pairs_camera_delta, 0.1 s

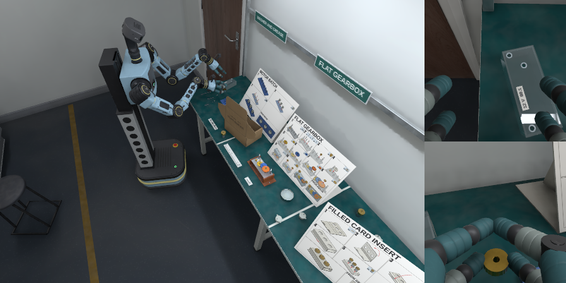R 94 -400 1872, 95 9 31, 14 75 -64, 0, tips 18 -8 130, 19 5 130, -19 18 131, -19 -17 131. L 65 -540 1945, 59 33 74, 41 67 -62, 77, tips 19 47 131, 19 -46 131, -19 -46 131, -19 46 131. Base. Camera 1259, -4 -64 -76

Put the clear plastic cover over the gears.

R: position x=-24 y=+6 z=-67 rotation rx=-1.1 ry=-5.8 rz=-1.4 thumb thumb_x=+0 thumb_y=+1 thumb_z=-1 index index_x=+0 index_y=-3 index_z=-1 middle middle_x=+0 middle_y=-6 middle_z=-2 ring ring_x=+0 ring_y=+5 ring_z=-2 | L: position x=+47 y=+41 z=-3 rotation rx=-2.6 ry=-12.1 rz=-5.9 grip=+1 thumb thumb_x=+0 thumb_y=+0 thumb_z=+0 index index_x=+0 index_y=+0 index_z=+0 middle middle_x=+0 middle_y=+0 middle_z=+0 ring ring_x=+0 ring_y=+1 ring_z=+0 | base forward=+0 left=+0 turn_left=+0.0
